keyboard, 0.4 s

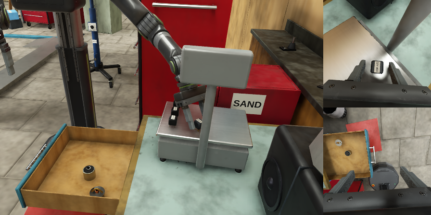R -507 310 715, 0 100 0, -100 0 9, 110. L 144 484 710, 32 84 -45, -82 1 -57, 56. Camera 754, 2 51 86, 100 -3 0

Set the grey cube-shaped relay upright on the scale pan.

L> a5 r26 w7
